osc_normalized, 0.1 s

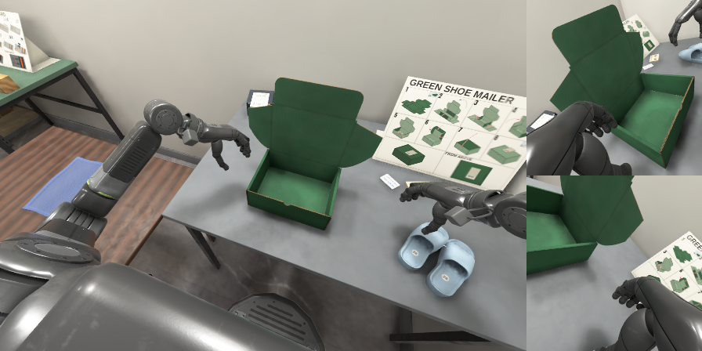R 448 -246 136, -1 3 -100, 88 47 0, 77, tips 15 1 124, 21 93 125, 4 92 125, -12 93 121, -27 92 108. L 433 250 168, -3 -29 -96, -83 54 -14, 57, tips 15 -11 124, 21 -83 125, 4 -83 125, -13 -83 122, -28 -85 109. Base. Head 20 51. Camera 73 27 625, 57 22 -79, 35 -94 -1

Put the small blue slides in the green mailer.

[0.009, -0.048, -0.020, -0.003, 0.010, -0.112, -0.60, 0.000, 0.000, 0.000, 0.000, 0.000, 0.000, 0.000, 0.000, 0.000, 0.000, 0.000, 0.000, 0.000, 0.000, 0.000, 0.000, 0.000, 0.000, 0.000, 0.000, 0.000, -0.19, 0.000, 0.000, 0.000, 0.000, 0.000, 0.000, 0.000, 0.000, 0.000, 0.000, 0.000, 0.000, 0.000, 0.000, 0.000, 0.000, 0.000, 0.000, 0.000, 0.000]
